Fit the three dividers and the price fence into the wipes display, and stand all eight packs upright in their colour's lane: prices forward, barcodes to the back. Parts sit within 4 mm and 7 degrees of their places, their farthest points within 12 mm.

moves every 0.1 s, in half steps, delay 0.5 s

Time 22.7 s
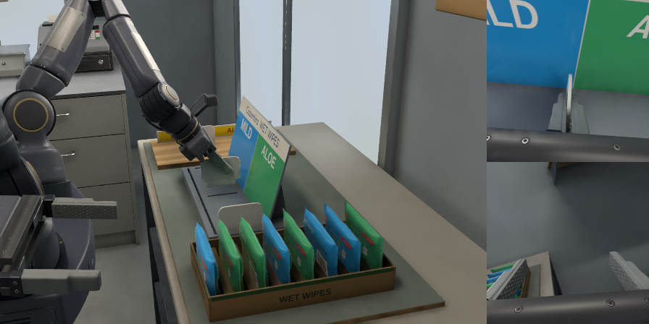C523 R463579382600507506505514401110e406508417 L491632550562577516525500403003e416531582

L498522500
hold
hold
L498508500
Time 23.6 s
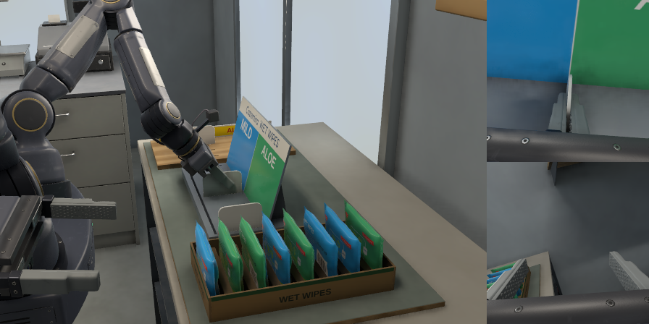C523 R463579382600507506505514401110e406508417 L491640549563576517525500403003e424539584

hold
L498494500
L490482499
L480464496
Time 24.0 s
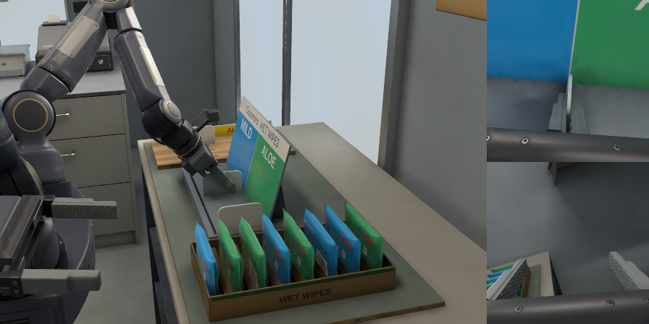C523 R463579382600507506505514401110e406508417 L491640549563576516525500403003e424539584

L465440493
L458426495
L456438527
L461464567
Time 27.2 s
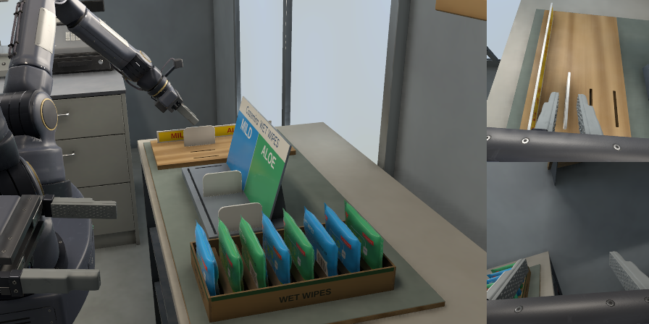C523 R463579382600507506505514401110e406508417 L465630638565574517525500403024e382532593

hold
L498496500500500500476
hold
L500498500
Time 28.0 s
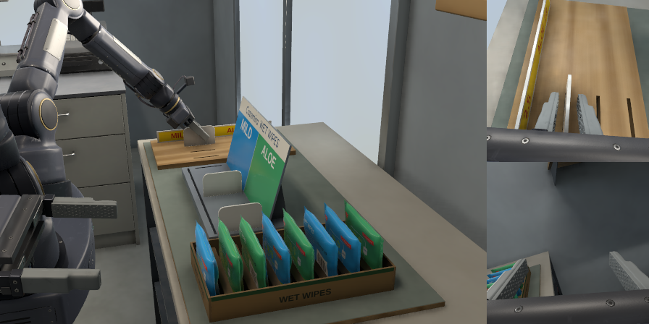C523 R463579382600507506505514401110e406508417 L471642639565574517525500403024e387542601

hold
hold
hold
hold
hold
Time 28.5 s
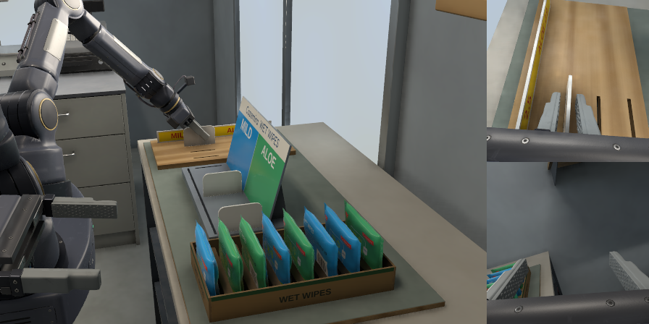C523 R463579382600507506505514401110e406508417 L471642639565575517525500403013e387542601

L498478498
L500456494
L502442472
L504444444
L506462415
L510480395
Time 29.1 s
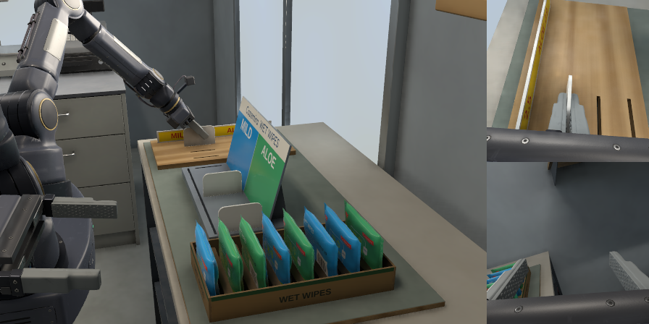C523 R463579382600507506505514401110e406508417 L471642639565575517525500403003e387542601

L511492385
L510494389
L505496411
L503496438
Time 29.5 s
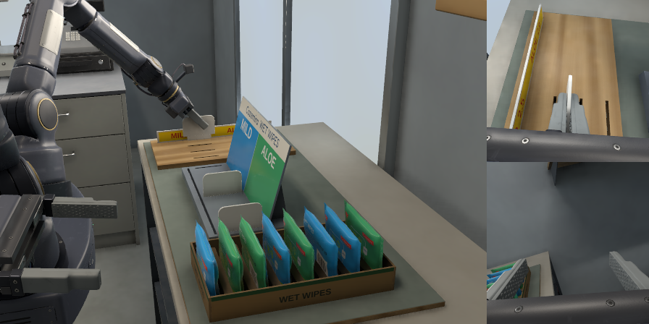C523 R463579382600507506505514401110e406508417 L472631632565574517525500403003e387533594

L501498466
hold
hold
hold
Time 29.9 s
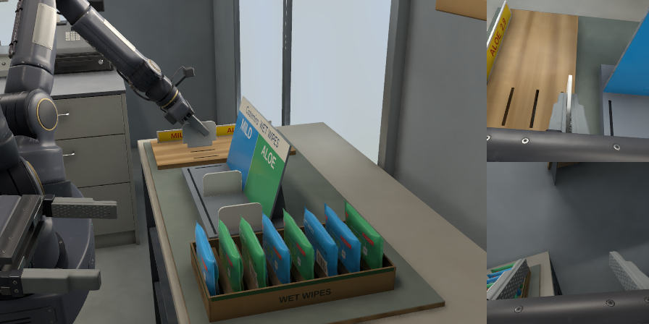C523 R463579382600507506505514401110e406508417 L474629609565574517525500403003e385527588

hold
hold
hold
hold
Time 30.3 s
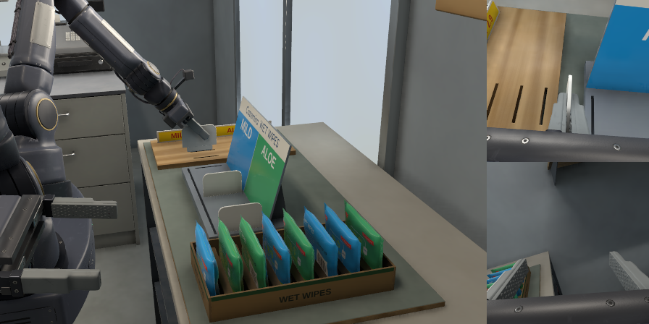C523 R463579382600507506505514401110e406508417 L474629603565574517525500403003e385526587

L509502481
L519506462
L528512446
L530518442502500498500
L521526458e526528526
L507532485e516530527
L500532498e510532527
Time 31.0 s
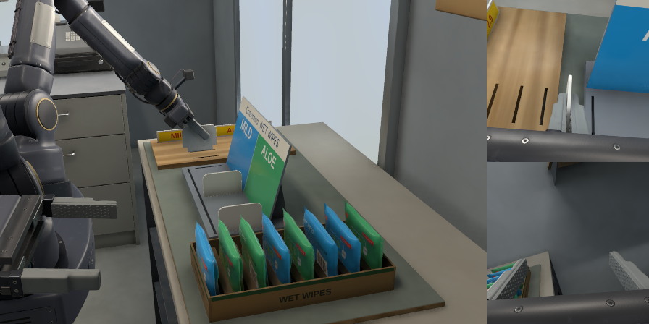C523 R463579382600507506505514401110e406508417 L475629602565574517525500403003e386527587

L498528500e504530528
L498526500
L498528500
L500522502
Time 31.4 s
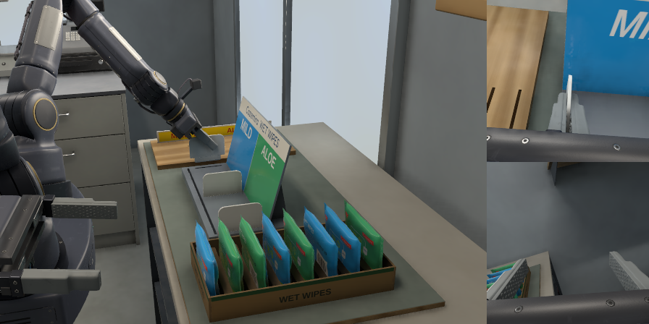C523 R463579382600507506505514401110e406508417 L480633592565574518525501403003e391531591

hold
L498516502498500500500
R500498502
hold
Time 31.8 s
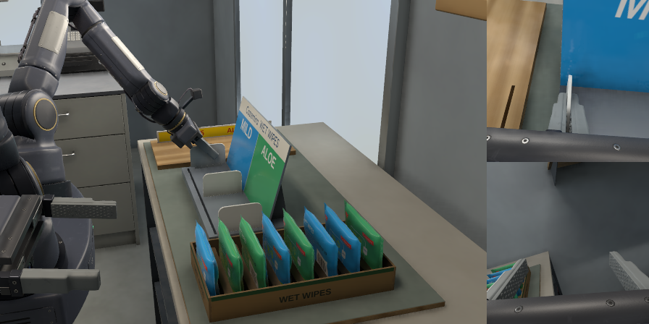C523 R463579382600507506505514401110e406508417 L481639592565574517525500403003e393537596

hold
L498508500
L498502500500500500521
L498500500
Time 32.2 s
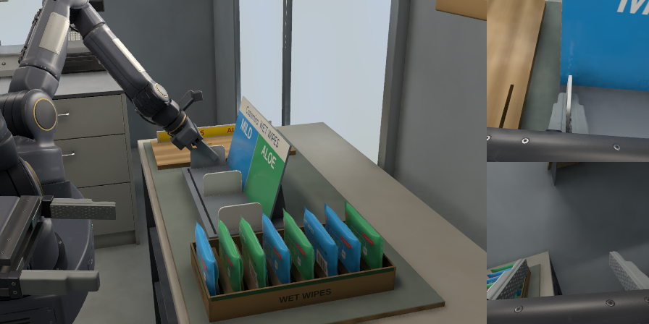C523 R463580382600507506505514401110e406508417 L481639592565574517525501403003e393537597

hold
hold
hold
L500498500
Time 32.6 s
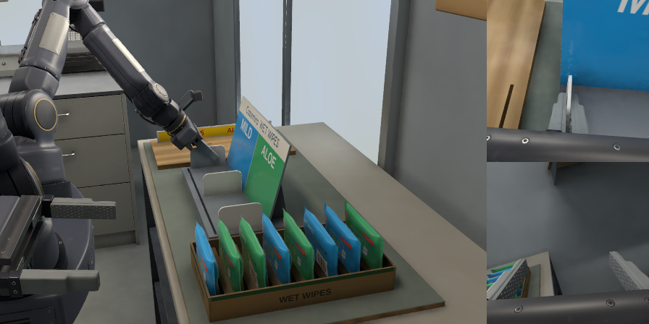C523 R463579382600507506505514401110e406508417 L481639592565574517525500403003e393537597

L498496500
L490482497
L477464494
L463436491
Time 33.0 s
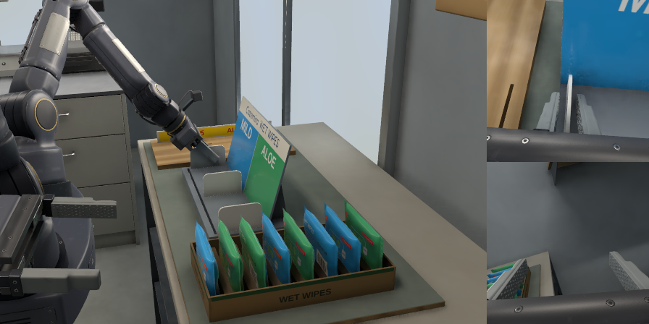C523 R463579382600507506505514401110e406508418 L481640592565574517525500403024e393537597

L454422498
L459442535500500502500
L470472579
L480496606498500502500
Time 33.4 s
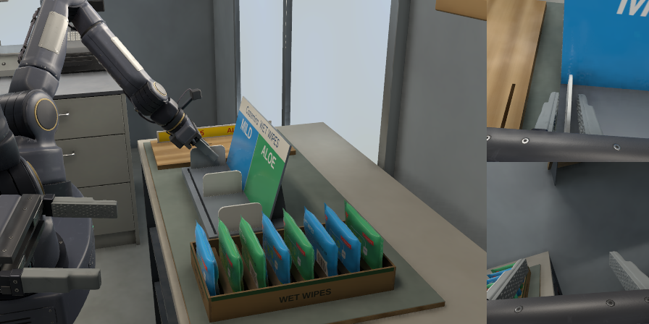C523 R463579382600507506505514401110e406508418 L479638592565574517525500403024e392536596

L481504612
L482506610
L483506612500500502500
L484506610
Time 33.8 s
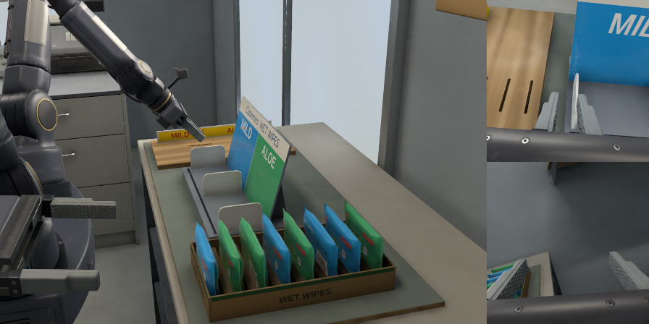C523 R463579382600507506505514401110e406508418 L471625595565574517525501403024e383523582

L484504610500500502500
L482504610
L484504604500500502500
L486504581
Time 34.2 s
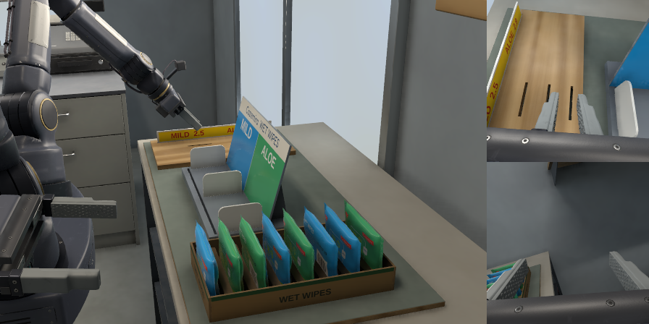C523 R463579382600507506505514401110e406508418 L467626618564575516525500403024e381525585

L490502555
L494500529
hold
hold
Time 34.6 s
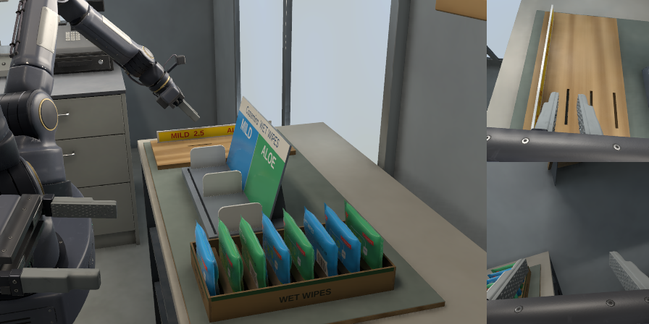C523 R463579382600507506505514401110e406508418 L464627641563576516525500403024e384530591

hold
hold
hold
L500496498
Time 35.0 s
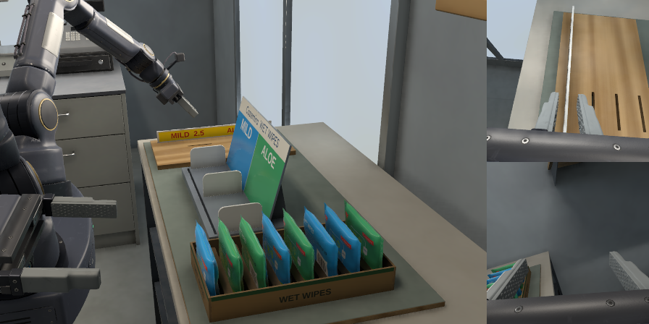C523 R463579382600507506505514401110e406508418 L463628652563576516524500403024e386535595

hold
L500498498
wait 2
L508510499e501512510
L516524503e507522517
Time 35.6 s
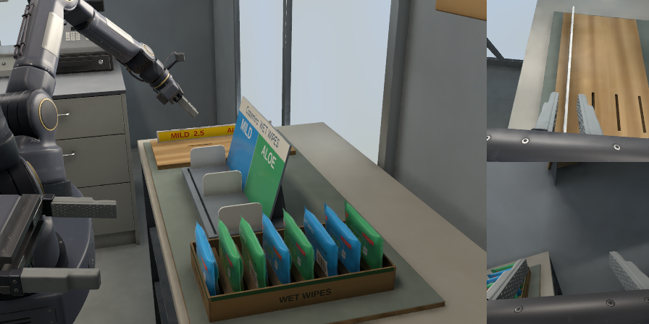C523 R463579382600507506505514401110e406508418 L463628652563576516525500403024e386535595

L527542506e518534527
L535552507e526540530
L533552508e528540528
L527542508e524534520
L520532504e517528515
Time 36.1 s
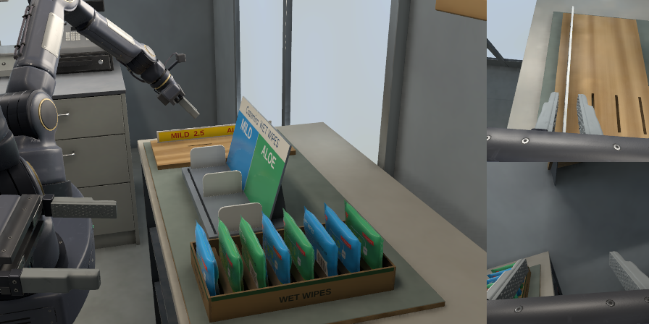C523 R463579382600507506505514401110e406508418 L464629651563576516525500403024e386536596

L516526503e513524511
L510512501e509514507
Le502504502
hold
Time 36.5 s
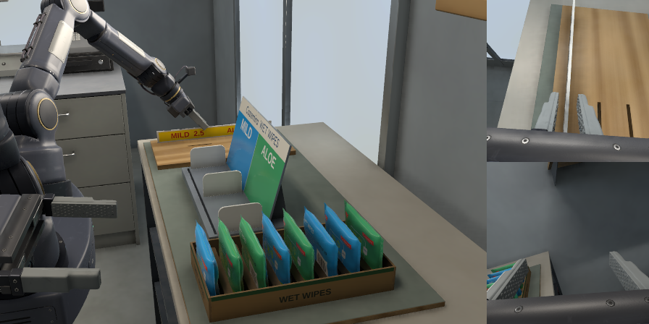C523 R463579382600507506505514401110e406508417 L470639653563576516524500403024e390543601

L498498498500500502476
hold
hold
L498500500
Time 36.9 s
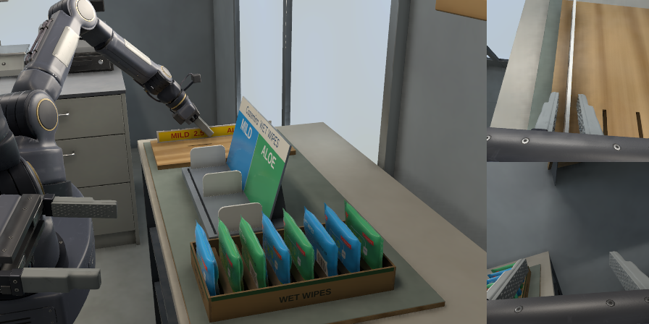C523 R463579382600507506505514401110e406508418 L474644654563576516525500403024e394548604

hold
hold
hold
hold
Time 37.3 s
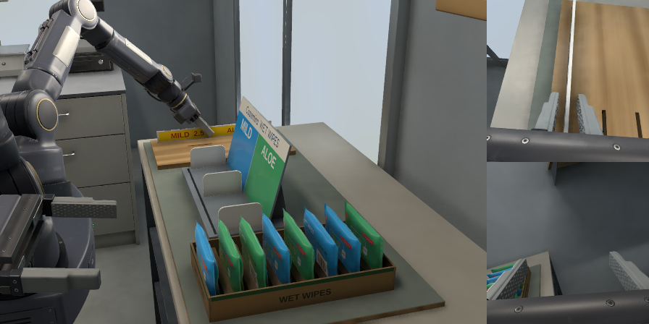C523 R463579382600507506505514401110e406508418 L474644654562577516524500403024e394548604

hold
hold
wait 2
L498498500
hold
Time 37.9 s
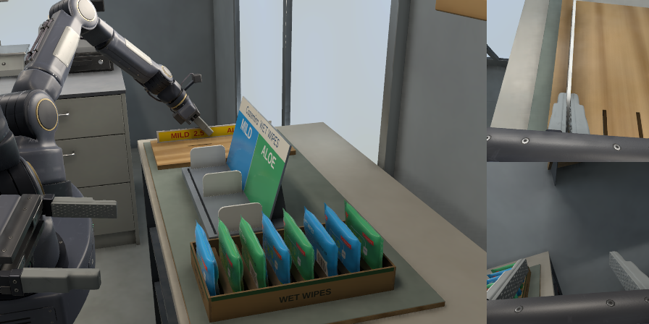C523 R463579382600507506505514401110e406508418 L474644654562577516525500403003e394548604

hold
L498478498
L496456498
L494430494500506498500
L487422487500514500500
L474438480500524500500
L466468473500534500500e462492499
L462484471500538498500
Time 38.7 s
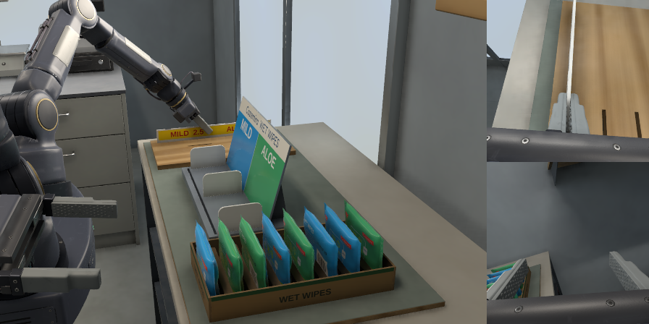C523 R463579382600507506505514401110e406508418 L473642654562577516524500403003e394547603

L460486471500540498500
L462486471500538500500
L462486471500538500500
L460484469500540500500
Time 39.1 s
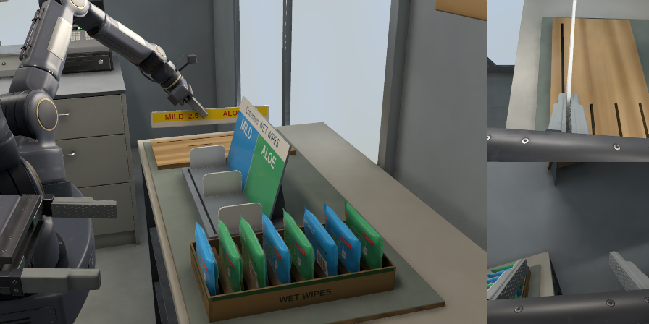C523 R463579382600507506505514401110e406508418 L470629651563577508513500401003e391539598

L458486471500540500500
L458486471500540500500
L460488469498538500500
L461486467498538500500
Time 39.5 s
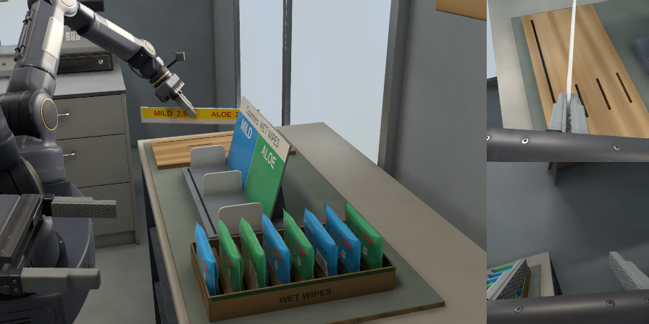C523 R463579382600507506505514401110e406508418 L462627646563577490485500401003e384540599

L461488463500540500500
L468488454500540500500
L477490442500540500500
L490492427500538500500e497488490
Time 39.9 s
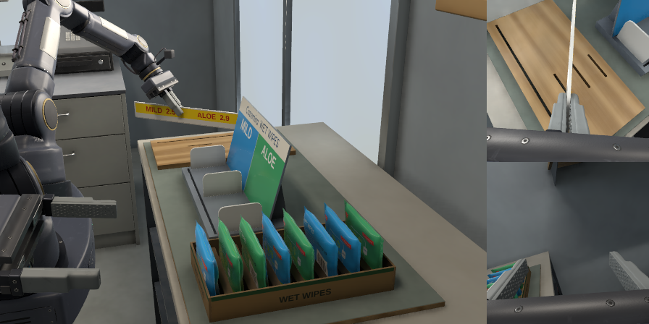C523 R463579382600507506505514401110e406508418 L453624640558577473457501410003e381540600

L497496414500538500500
L506498399500538500500
L515498388500538500500
L521500384500536500500
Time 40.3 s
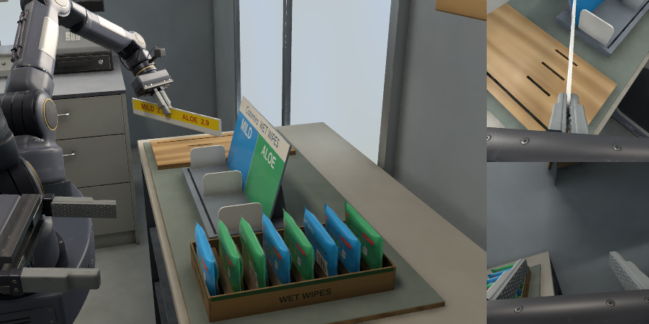C523 R463579382600507506505514401110e406508418 L446622631548577457433500426003e380540599

L521502386498534500500
L523506386498528500500e515488489
L523510386500524500500e515490491
L524512390500518500500e517492493
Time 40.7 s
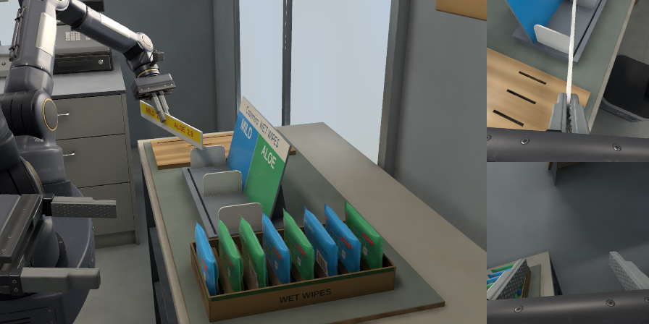C523 R463579382600507506505514401110e406508418 L446621613534577446415500447003e380536596

L526514392500512500500e522494494
L528518392500506500500e524498496
L530522391
L528522394
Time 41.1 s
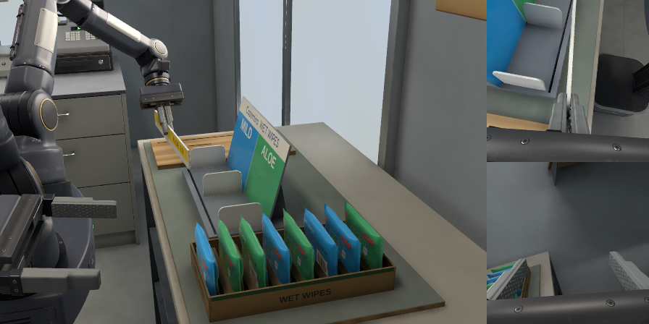C523 R463579382600507506505514401110e406508418 L451623589521577440406500467003e383532593

L527522402
L522518420
L516512445
L506504473
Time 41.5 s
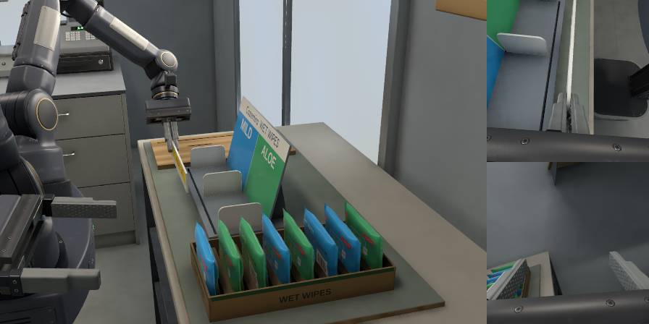C523 R463579382600507506505514401110e406508417 L457627566516577438403500474003e388531591

hold
hold
hold
L500498500
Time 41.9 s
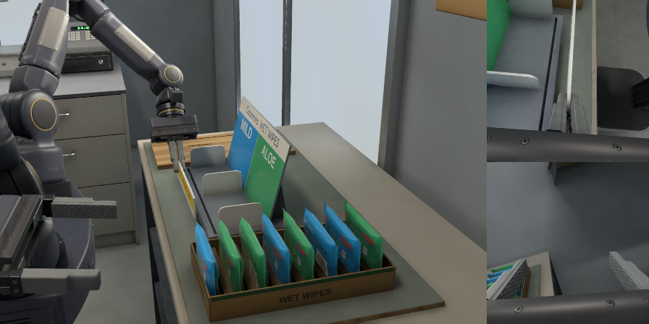C523 R463579382600507506505514401110e406508418 L462631548516577438403500475003e395532591

L500498500500502500500
L510500501
L527502506
L541508511498500500500
L547516510
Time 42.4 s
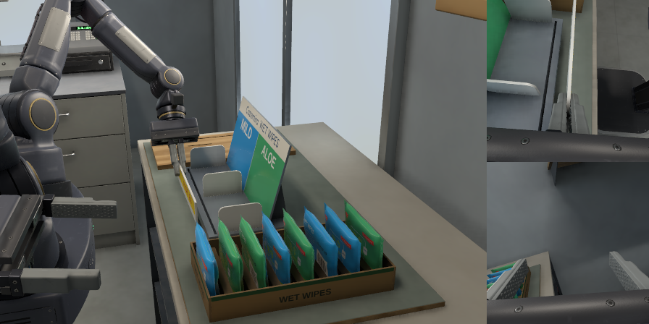C523 R463579382600507506505514401110e406508417 L463632546516577438403500474003e397532591

L535524507500502498500
L518530505e521532518
L504530502
L498528500
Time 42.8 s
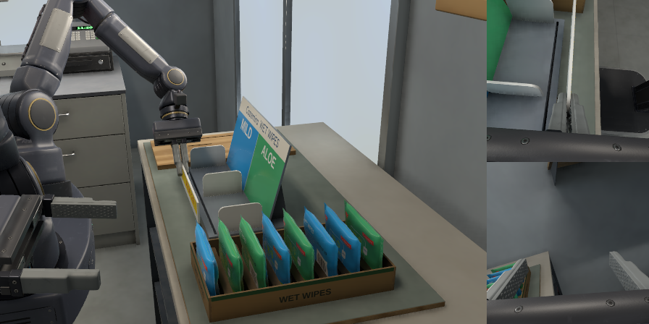C523 R463579382600507506505514401110e406508417 L465632546516577438403500475003e399534592

L498528500
L498536500
L498542500
L498542500500498502500
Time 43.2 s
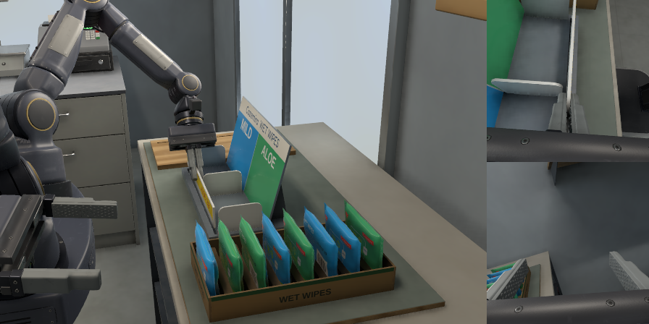C523 R463579382600507506505514401110e406508417 L473637548515577437403500476003e406540595

hold
hold
L496518500
L496506500
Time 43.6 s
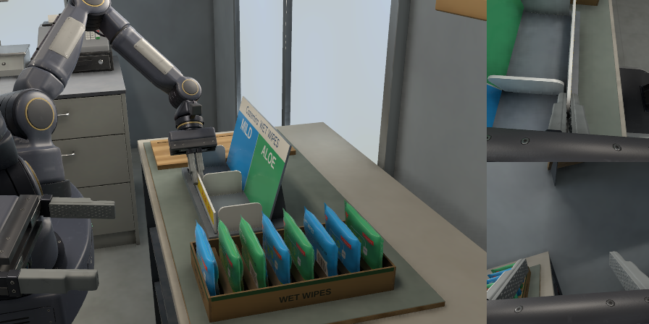C523 R462579382600507506505514401110e406508417 L473639548516576437403501476004e407542597

L496498498500498502500
L496492498
L496490498
hold
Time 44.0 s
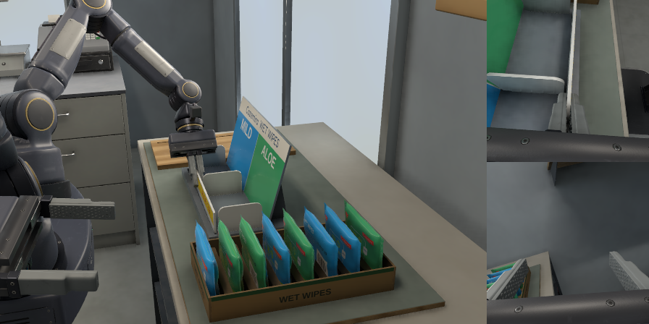C523 R462579382600507506505514401110e406508417 L473640548516576437403501476003e407543597

hold
hold
L498506500
L500512500498498500500
